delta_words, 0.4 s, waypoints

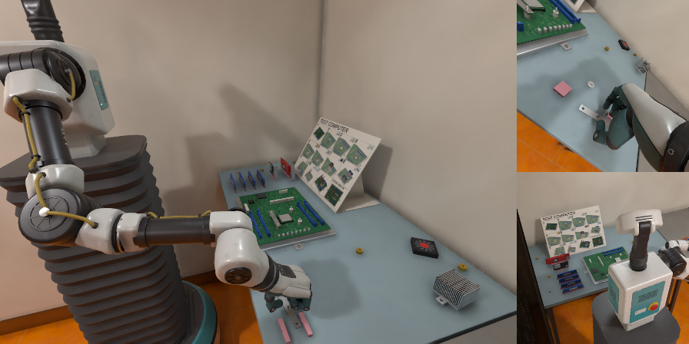R 39 489 365, 0 100 0, 92 0 39, 13, tips 17 27 107, 18 67 108, 6 44 75, -10 40 67, -21 39 59. Base. Camera 510, -2 41 91, 100 6 0

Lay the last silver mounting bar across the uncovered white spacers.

R right 1 down 24 ccw 1 close 1t500500499i500500500m500500499r500500500l500500499 B500500500
